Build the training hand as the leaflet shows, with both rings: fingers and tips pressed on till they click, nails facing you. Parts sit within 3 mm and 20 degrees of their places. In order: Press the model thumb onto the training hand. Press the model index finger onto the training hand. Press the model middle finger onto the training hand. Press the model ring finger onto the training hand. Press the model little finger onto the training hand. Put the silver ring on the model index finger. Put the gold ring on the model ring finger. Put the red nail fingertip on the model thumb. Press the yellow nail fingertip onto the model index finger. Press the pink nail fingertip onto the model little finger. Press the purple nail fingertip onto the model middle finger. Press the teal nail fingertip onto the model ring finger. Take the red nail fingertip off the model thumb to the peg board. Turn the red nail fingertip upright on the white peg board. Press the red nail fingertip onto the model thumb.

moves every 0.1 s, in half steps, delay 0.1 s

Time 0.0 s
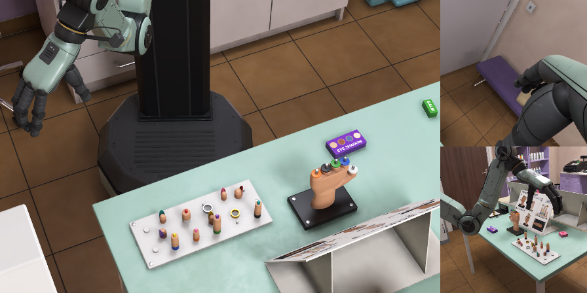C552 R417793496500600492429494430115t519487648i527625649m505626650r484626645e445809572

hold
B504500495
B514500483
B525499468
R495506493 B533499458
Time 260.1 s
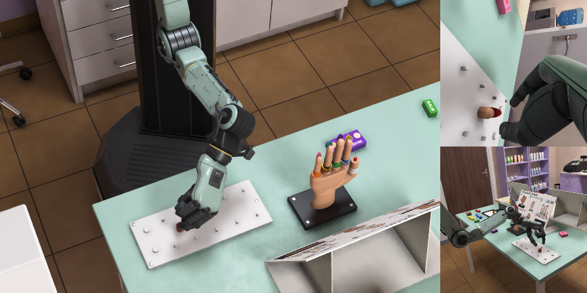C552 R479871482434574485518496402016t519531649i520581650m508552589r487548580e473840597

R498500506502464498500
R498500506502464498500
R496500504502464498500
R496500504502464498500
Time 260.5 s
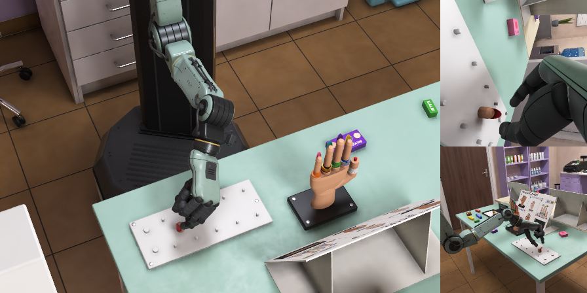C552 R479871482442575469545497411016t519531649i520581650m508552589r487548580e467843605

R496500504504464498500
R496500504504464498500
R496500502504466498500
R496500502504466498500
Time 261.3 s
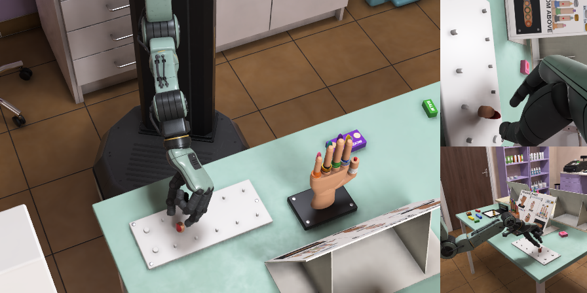C552 R478871482468578447586500448016t519531649i520581650m508552589r487548580e461844608

R494500502506464498500
R494500500506464498500
R494502500506466500500
R494500500506466500500
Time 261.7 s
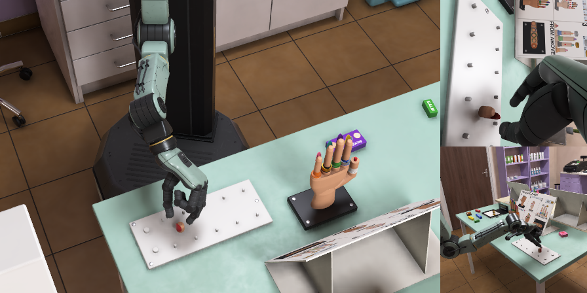C552 R478871482483580443596501474016t519531649i520581650m508552589r487548580e458842603

R496500500506464498500
R496500500506464498500
R494500500506464500500
R494500500506464500500
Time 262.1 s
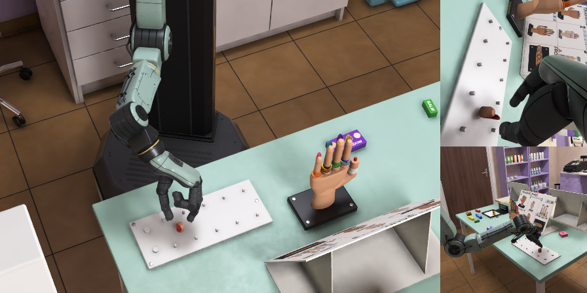C552 R478871483498582443600501498016t519531649i520581650m508552589r487548580e456841596

R496500498506464500500
R496500498506466500500
R496500498504466502500
R496500498504464502500
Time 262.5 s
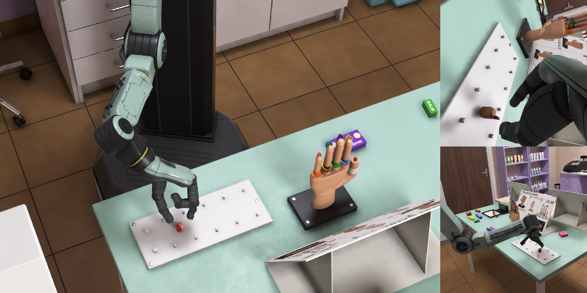C552 R477871482515584447596502529016t519531649i520581650m508552589r487548580e452835583

R494500498506464500500
R496498498506464500500
R496500496506464502500
R498500496504464502500
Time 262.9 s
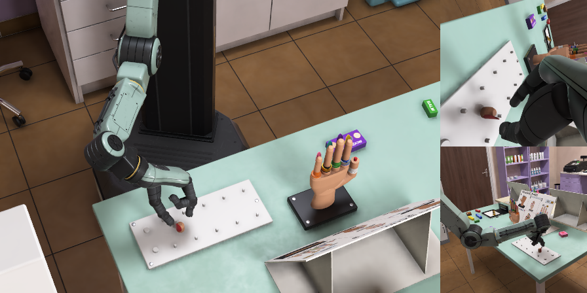C552 R477871482528586456583501555016t519531649i520581650m508552589r487548580e450828571

R498500498504470502500
R498504498504476502500
R498512498502484502500
R500520500
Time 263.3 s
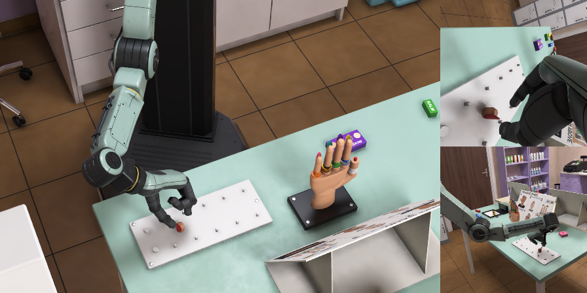C552 R477873482535587464571500570016t519531649i520581650m508552589r487548580e450821563

R500526500
R500530500500500500500
R500528500
R498522500
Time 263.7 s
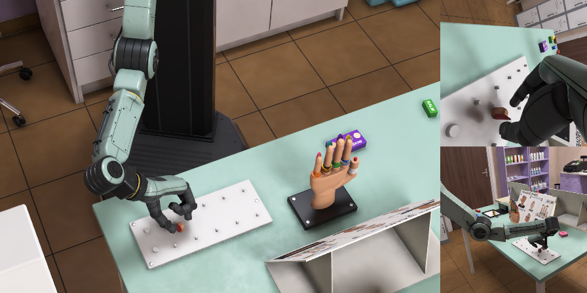C552 R477879482535587465571500571016t519531649i520581650m508552589r487548580e450821562

R498516500
R500512500
R500506500
hold
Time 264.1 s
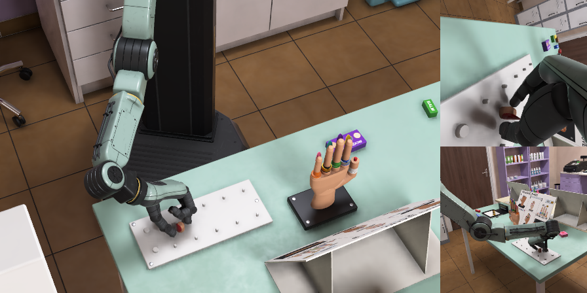C552 R477882482535587464571500571016t519531649i520581650m508552589r487548580e449821562

hold
Rt500503500i501495500
Rt500505500i501493500
Ri501493500
Rt500504500i501493500
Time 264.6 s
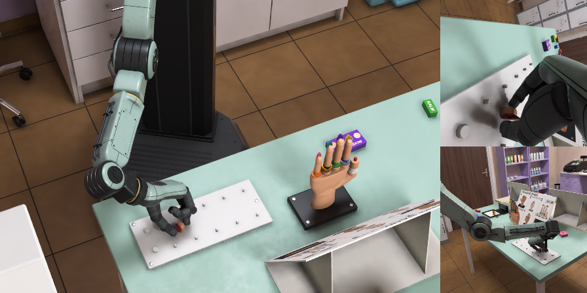C552 R477882482535587464571500570009t520535649i521575651m508552589r487548580e449821562

Rt500504500i501493500
Rt500504500i500495500
Rt500504499i500495498
R500502500t501508497i501491496m500500497r500500497
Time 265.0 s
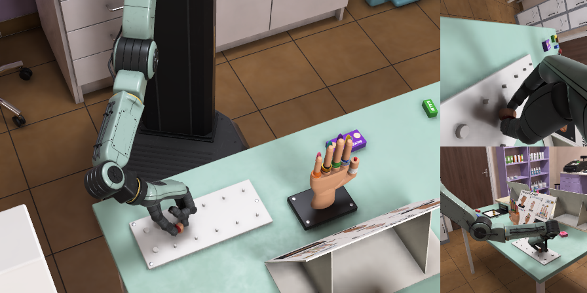C552 R477882482535587464571500570007t519536649i521572651m508552589r487548580e449821562

Rt501513496i502487495m500499496r500500496
Rt502513496
R500498500m500500496r500500497
R500494500m500500496r500500497
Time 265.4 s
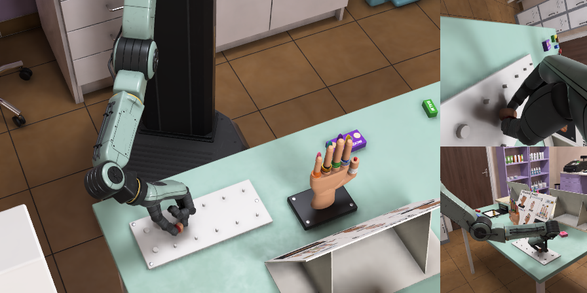C552 R477882482535587464571500570005t519537648i521571650m508552585r487548575e449821562

R500490500t502512497m500500496r500500497
R502484500m500500496r500501497
R502478500m500500496r500501497
R500472500
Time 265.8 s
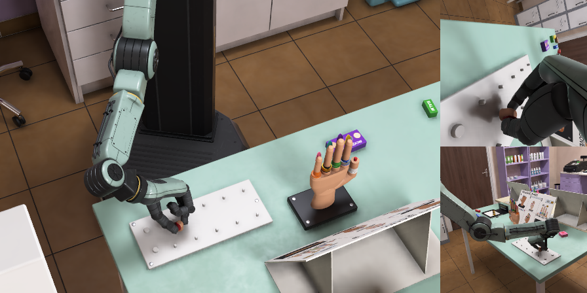C552 R477879482535587464571500570005t519537648i521571650m508552580r487549572e450821562

R500468500m500501497r500501497
R500470500
R500478500
Rm500501498r500502498
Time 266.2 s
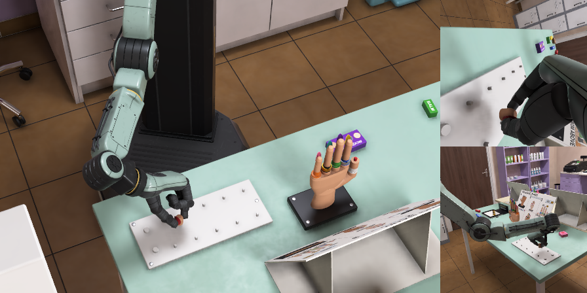C552 R477872482535587464571500570005t519537648i521571650m508553577r487550569e450821563

R500498500
hold
hold
R504486504
R510470507
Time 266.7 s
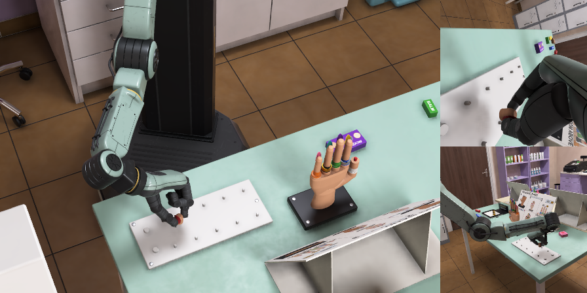C552 R477872482535587464571500570006t519537648i521571650m509554575r486552567e450822563

R521464513500502500500
R533464522500504500500
R544464531500510500500
R554464535500518500500
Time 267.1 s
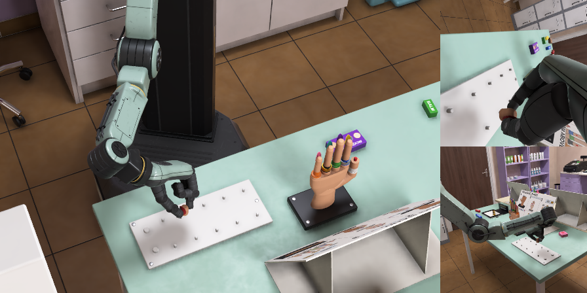C552 R483863486534587463573501568006t519537648i521571650m509554575r486552567e453826568

R556468535500526498500
R556472535500532498500
R554476533500536498500
R552478533500536498500
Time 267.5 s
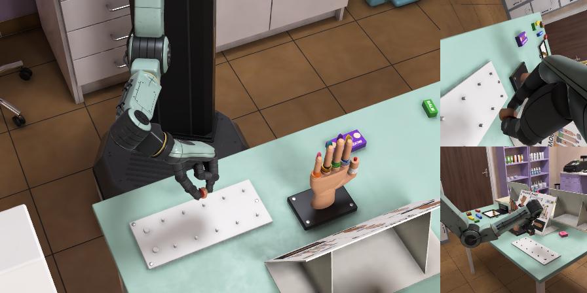C552 R494856494524587457586501551006t519537648i521571650m509554575r486552567e458834581

R552480531500534498500t503512497
R552482531500534498500
R552482531500536498500
R552482529500536498500
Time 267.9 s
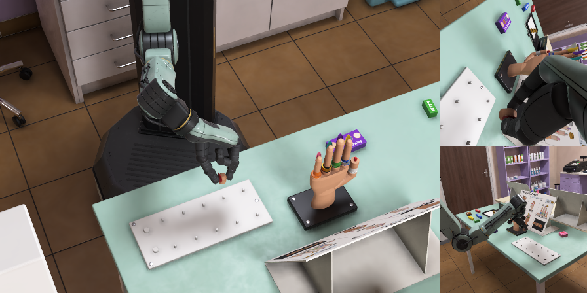C552 R506852500512587452597501525006t519537648i521571650m509554575r486552567e463839593

R554484529498534498500
R554484529498534500500
R555484527500536500500
R555484527500536500500
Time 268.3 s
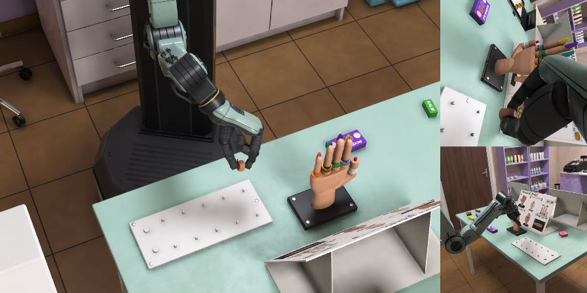C552 R516849506500587450600501501006t520537648i521571650m509554575r486552567e466841600

R555486527498534500500
R555486525498534498500
R555486525500534498500
R557488523500534500500
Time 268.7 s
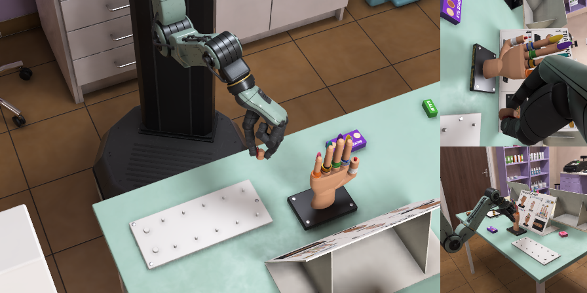C552 R527845512486587452596500473006t520537648i521571650m509554575r486552567e471842605

R557488521498536500500
R559488523498536500500
R559488521500534500500
R557488519500534500500
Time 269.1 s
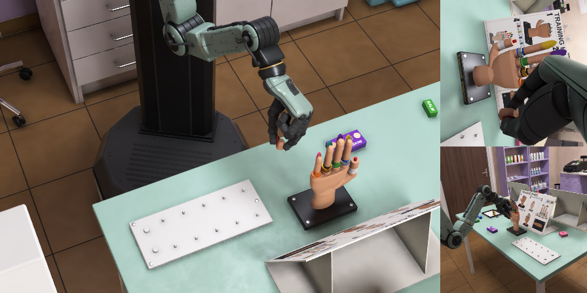C552 R540843517474586457585500447006t520537648i521571650m509554575r486552567e480841605

R557488517500534500500
R559490515500536500500
R559490513500536500500
R559490511500534500500
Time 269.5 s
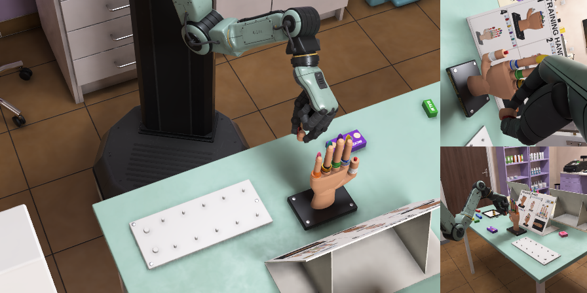C552 R552840522463587466567500426006t520537648i521571650m509554575r486552567e493836603

R562490508500534500500
R562490504500534500500
R564492498500534500500
R563494490500534500500
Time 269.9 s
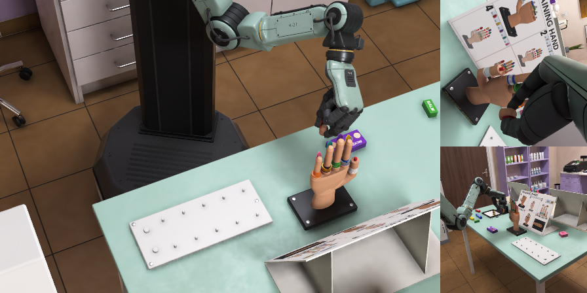C552 R567838524454586479541500409006t520537648i521571650m509554575r486552567e513824598

R557494477500528498500
R550498467500518498500
R536502460498510498500
R524506459498506498500
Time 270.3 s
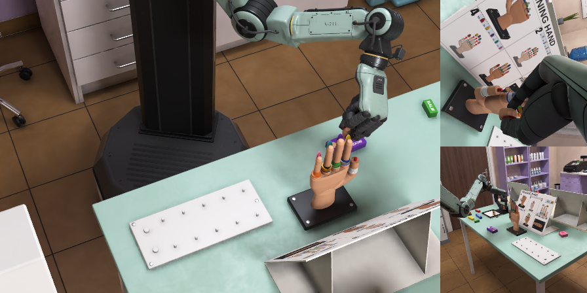C552 R578837520451586488524501403006t520537648i521571650m509554575r486552567e524814593

R512508461
R506510464
R502512470
R501512478
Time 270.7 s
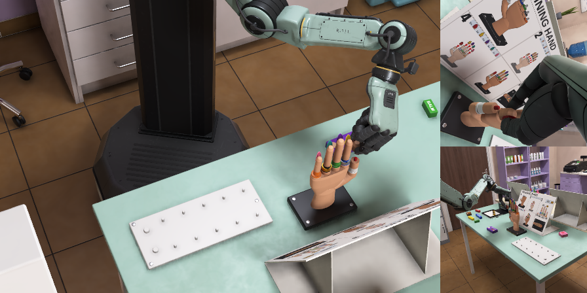C552 R582839510451586490521500402006t520537648i521571650m509554575r486552567e528806587

R499510488
R500506496
hold
hold
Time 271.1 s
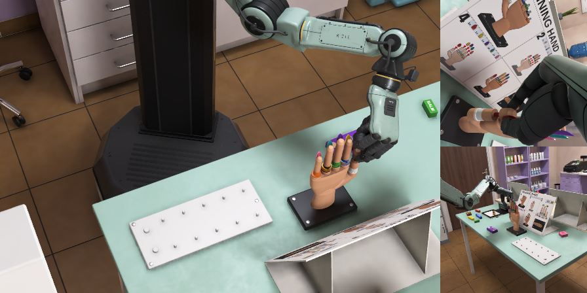C552 R582841508451587489521500402006t520537648i521571650m509554575r486552567e528806587

hold
R498502500t503516496i502486496
Rt503516495i502485495
R498504502
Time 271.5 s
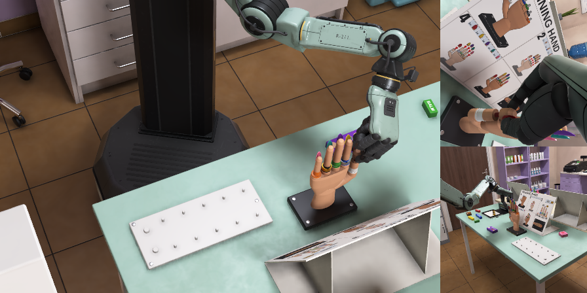C552 R582842508451587489521500402005t520538648i521571650m509554575r486552567e528806587

R500506502i503484494
R500508500
R500508500
R498508500
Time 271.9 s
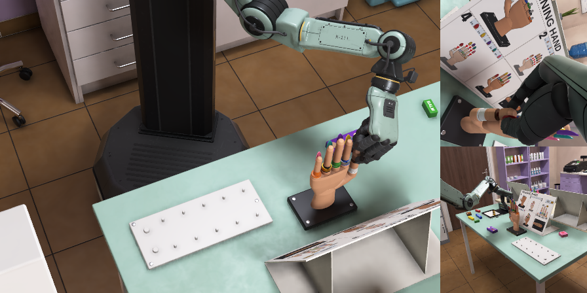C552 R582843508451587489521499402005t520538648i522571650m509554575r486552567e528806587

R498510500
hold
R500508500
hold
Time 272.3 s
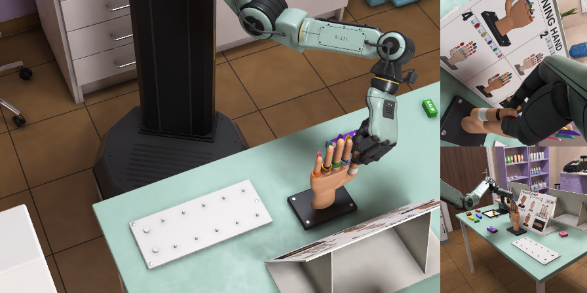C552 R582844508451587489521499402005t519538648i522571650m509554575r486552567e527807587

hold
R498506502t505519495i503482494
R498508502t505524492i503477491
R498512502
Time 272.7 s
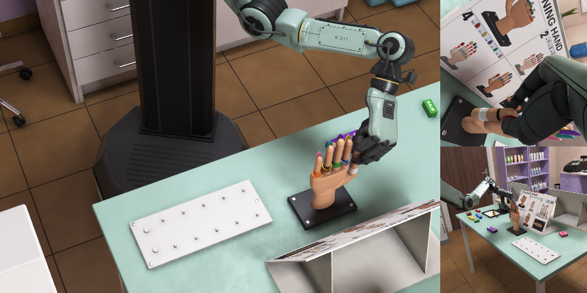C552 R582844508452587489521499402005t519539648i521571650m509554575r486552567e527807587

R498516502i504476491
R498518500
R498520500
R498520500
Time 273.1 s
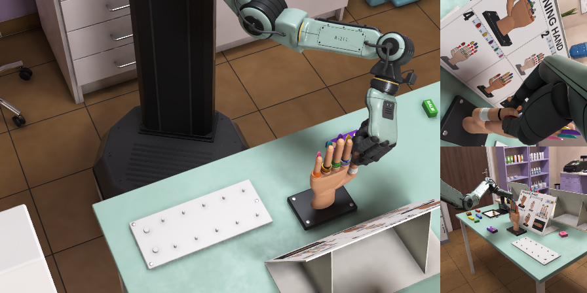C552 R582845508452587488521499402004t518539648i521571650m509554575r486552567e527807587

hold
hold
R496510500
R498506500
R498504500
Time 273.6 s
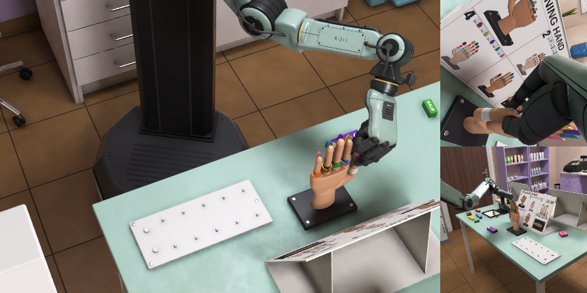C552 R582845508452587488522499402004t519539648i521571650m509554575r486552567e527807587

R498500500
hold
R498498500
hold
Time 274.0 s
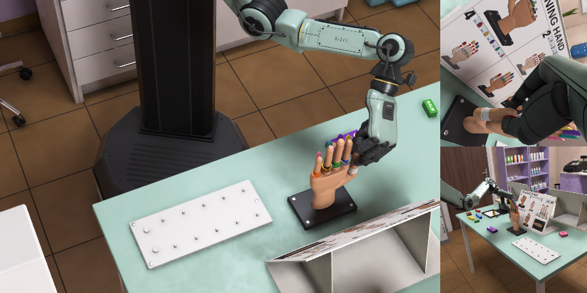C552 R582845508451587489522499402004t519539648i521571650m509554575r486552567e527807587

hold
Rt504518494i503482493
Rt501506498i501494498
Rt500499500i500501500
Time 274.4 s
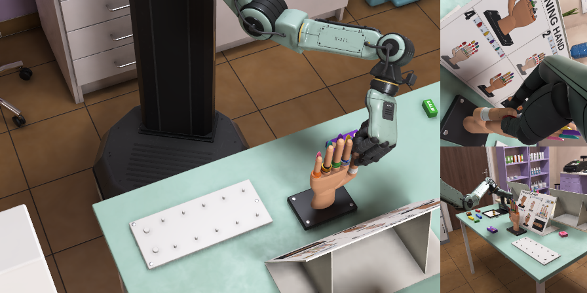C552 R582845508451587489522499402005t520538648i521571650m509554575r486552567e527807587

hold
Ri500501500
Rt500499500
Rt500497500i500502500
Rt500493500i499508499m500498503r500498504
Ri499508499m500499505r500497507
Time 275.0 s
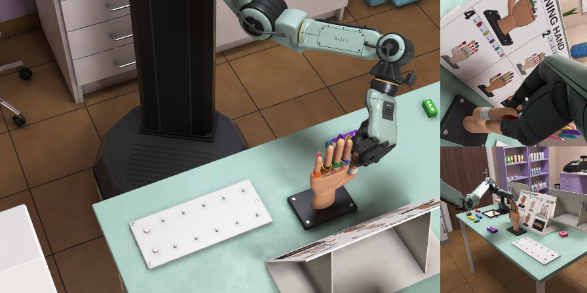C552 R582845508451587489521500402010t520535648i521574650m509554575r486552567e527807587

Rt500497501i499505500m500499510r500497509
Rt500501500m499500510r500498507
Rt500502500m499500506r500499505
Rm500500503r500500503
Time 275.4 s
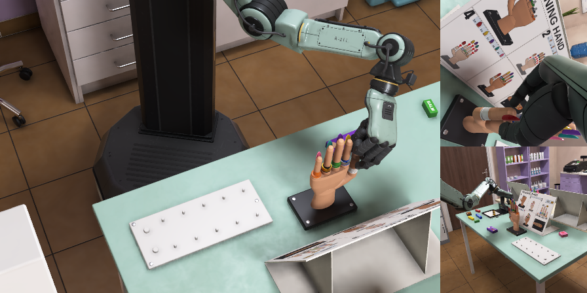C552 R582845508451587489521500402016t520531649i520581650m508552586r487548577e527807587

Rm500500503r500500502
hold
R500498500m500501502r500500501
R508486502
R516470505
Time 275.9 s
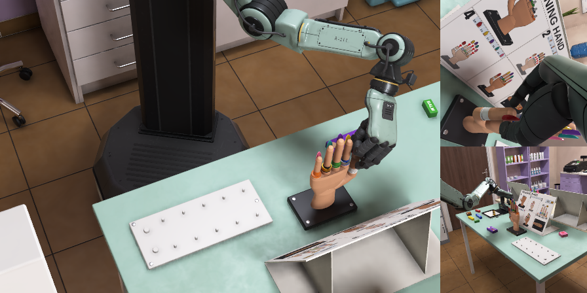C552 R582844508451587489521500402016t520532648i520581650m508552589r487548579e528806587

R520458507502500496500
R522454509503500490500
R513456515505500480500
R499464522508500470500
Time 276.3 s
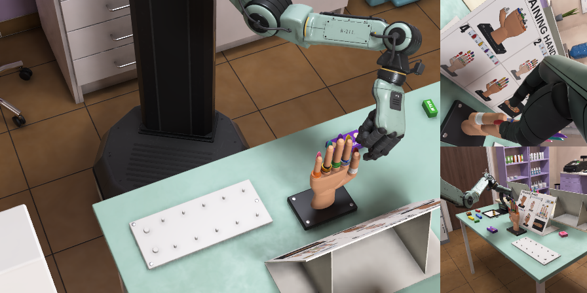C552 R587836510455589490522500402016t520532648i520581650m508553590r487548580e530804587

R486472527508500466500
R478480531508502466500
R472488530508502464500
R468494530510500465500
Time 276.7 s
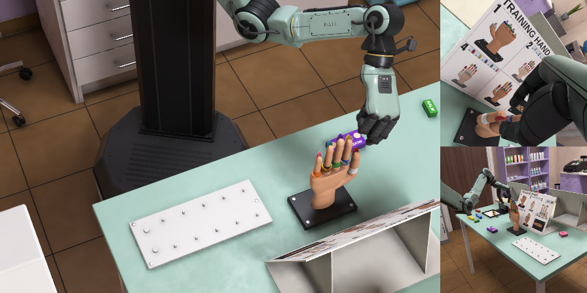C552 R586830516478597494521499402016t520532648i520581650m508553590r487548580e523812588

R466498528510500465500
R464500528508500466500
R462502526508502466500
R462504526510502465500
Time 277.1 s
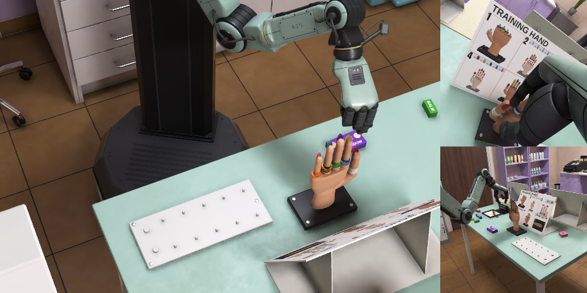C552 R579829523508600501521499402016t520532648i520581650m508553590r487548580e507826592

R461506522510500465500
R459508520510500465500
R459508520510500465500
R459508520508500464500
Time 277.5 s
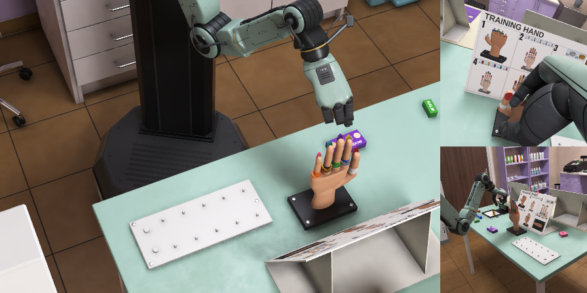C552 R571830529535593507521500402016t520532648i520581650m508553590r487548580e491836598

R459508518508500464500
R457510514508500464500
R453510511508500466500
R449510509508500468500
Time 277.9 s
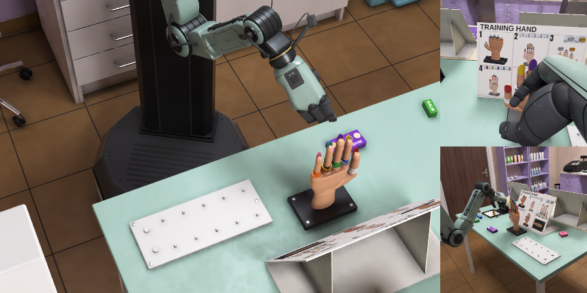C552 R563831532559580512521500402016t520532648i520581650m508553590r487548580e475842608

R450508505505500478500
R452506499503500490500
R460504494
R468504492
